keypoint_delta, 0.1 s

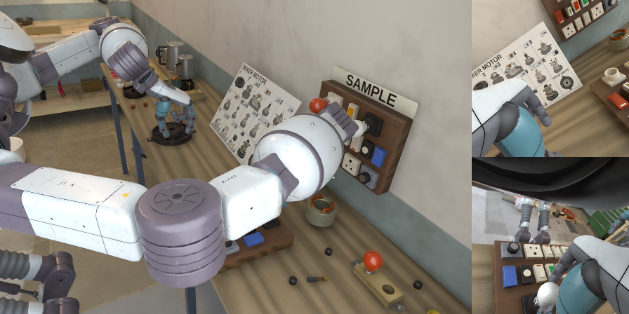R 112 566 684, 0 100 1, -98 -1 22, 24, tips 22 28 153, 22 89 155, 9 54 93. L -163 514 944, 0 100 0, -89 0 -45, 31, tips 21 -23 153, 21 -93 155, 9 -55 93. Camera 686, 2 54 84, 100 -4 0

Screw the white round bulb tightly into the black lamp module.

R500501500485500503515500498t500507499i501493499m500500499 L500500500496501499504501503t500501500i500500500m500500500
